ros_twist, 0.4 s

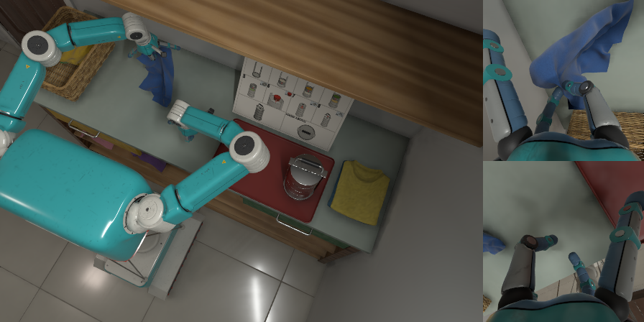R 404 -184 99, 18 2 -98, -98 -7 -19, 29, tips 0 -21 123, 95 0 109, 0 21 123, -95 0 109. L 615 80 163, 24 2 -97, -84 -50 -21, 0, tips 0 6 122, 96 0 108, 0 -8 122, -96 0 109. Base. Camera -44 -583 1330, 31 14 -94, 40 -92 0

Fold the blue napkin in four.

right_twist: {linear: {x: 0.000, y: 0.000, z: 0.000}, angular: {x: 0.00, y: 0.00, z: 0.00}}
right_gripper: {position: 0.029}
right_thumb: {thumb_x: 0.000, thumb_y: 0.000, thumb_z: 0.000}
right_index: {index_x: 0.000, index_y: 0.000, index_z: 0.000}
right_middle: {middle_x: 0.000, middle_y: 0.000, middle_z: 0.000}
right_ring: {ring_x: 0.000, ring_y: 0.000, ring_z: 0.000}
left_twist: {linear: {x: 0.032, y: 0.008, z: -0.043}, angular: {x: 0.08, y: -0.08, z: -0.30}}
left_gripper: {position: 0.000}
left_thumb: {thumb_x: 0.000, thumb_y: 0.000, thumb_z: 0.000}
left_index: {index_x: 0.000, index_y: 0.000, index_z: 0.000}
left_middle: {middle_x: 0.000, middle_y: 0.000, middle_z: 0.000}
left_ring: {ring_x: 0.000, ring_y: 0.000, ring_z: 0.000}
cmd_vel: {linear: {x: 0.000, y: 0.000}, angular: {z: 0.000}}
